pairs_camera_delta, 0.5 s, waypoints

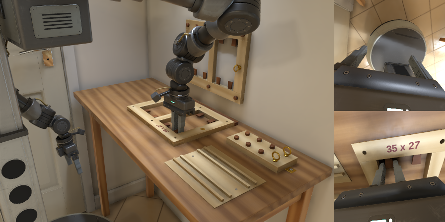R 39 63 973, -1 92 40, -61 -32 72, 21. L -412 248 1243, 18 92 36, 63 18 -76, 110. Base. Camera 1270, 0 -91 -41

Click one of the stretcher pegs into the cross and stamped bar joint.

R: position x=+0 y=-8 z=-4 grip=+7 | L: position x=+0 y=+0 z=+0 | base forward=+0 left=+0 turn_left=+0.0
